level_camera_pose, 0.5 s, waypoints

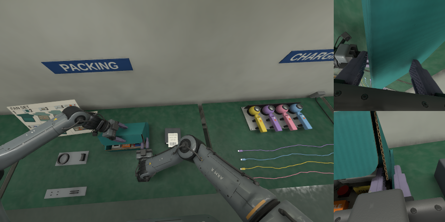R -148 771 152, -9 22 97, 99 -3 10, 20. L -273 701 176, 51 85 -10, -6 15 99, 81. Base. Camera 897, 0 90 44, 100 0 0
R463693288491522597599497510020 L432675294551585490494515599081 B500500500

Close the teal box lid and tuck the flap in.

R464691280 L432676294551586491494515599080
